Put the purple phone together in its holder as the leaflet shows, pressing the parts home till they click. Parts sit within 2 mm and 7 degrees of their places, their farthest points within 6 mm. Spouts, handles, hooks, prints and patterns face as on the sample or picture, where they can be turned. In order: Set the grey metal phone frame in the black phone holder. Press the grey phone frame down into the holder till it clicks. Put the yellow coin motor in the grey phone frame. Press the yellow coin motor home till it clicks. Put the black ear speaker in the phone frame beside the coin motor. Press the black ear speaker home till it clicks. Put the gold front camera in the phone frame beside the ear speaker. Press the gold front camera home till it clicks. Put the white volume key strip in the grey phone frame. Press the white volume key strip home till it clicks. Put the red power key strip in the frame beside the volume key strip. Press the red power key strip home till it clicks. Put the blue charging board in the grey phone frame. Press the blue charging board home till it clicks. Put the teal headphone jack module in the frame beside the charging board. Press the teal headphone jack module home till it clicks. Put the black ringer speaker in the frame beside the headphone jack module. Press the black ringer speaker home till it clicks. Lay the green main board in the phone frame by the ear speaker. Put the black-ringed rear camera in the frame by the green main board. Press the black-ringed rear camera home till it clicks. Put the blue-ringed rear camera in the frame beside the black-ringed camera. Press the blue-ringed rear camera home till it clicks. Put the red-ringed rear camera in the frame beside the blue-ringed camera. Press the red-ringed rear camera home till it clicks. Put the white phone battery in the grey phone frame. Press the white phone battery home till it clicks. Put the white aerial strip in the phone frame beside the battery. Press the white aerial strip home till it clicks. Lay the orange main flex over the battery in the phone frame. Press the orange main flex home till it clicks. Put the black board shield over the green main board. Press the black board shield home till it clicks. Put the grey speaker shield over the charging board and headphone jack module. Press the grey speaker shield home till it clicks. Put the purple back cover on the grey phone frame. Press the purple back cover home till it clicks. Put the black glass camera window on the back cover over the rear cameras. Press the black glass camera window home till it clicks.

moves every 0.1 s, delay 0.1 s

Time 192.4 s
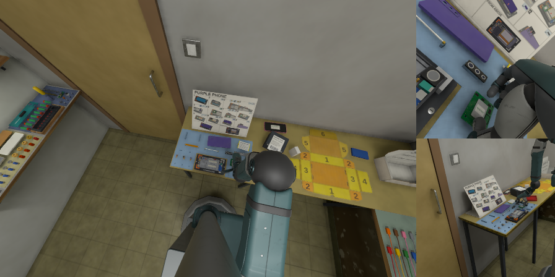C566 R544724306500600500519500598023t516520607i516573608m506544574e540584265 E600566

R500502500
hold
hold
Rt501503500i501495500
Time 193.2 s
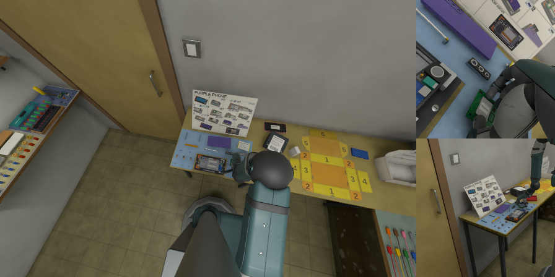C566 R544726306500600500519500598018t517523607i517568608m506544574e540586266 E600566

Rt500503500i500495500
Rt500499500i500499500
Rt500501499i500498499m500500499
Rt500502499m500500497
R500497500t500504499i500497499
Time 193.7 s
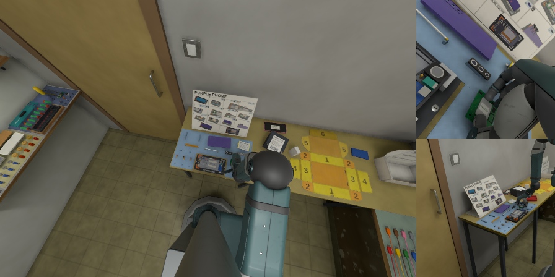C566 R544726306500600500519500598014t517525607i518564608m507544573e540586266 E600566

R500494499m500500497
R499488497m500500497
R498483494i501496498m500500497
R498483489m500500497
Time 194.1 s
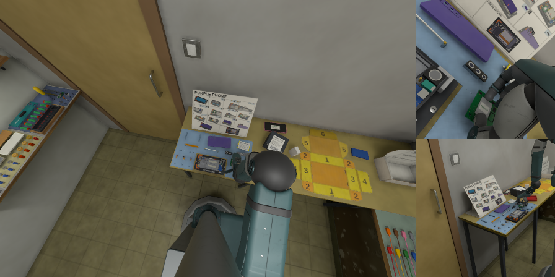C566 R544722305500600500519500598013t517526607i517565608m507544569e540583265 E600566

R497486487
R498493491
R499498496
hold
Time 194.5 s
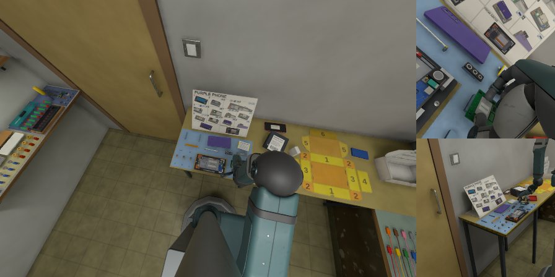C566 R543718301500600500519500598013t517526607i518565608m507544567e539577263 E600566

hold
B499500500
B492500500
B478500500
R498500500500500500500 B462500499
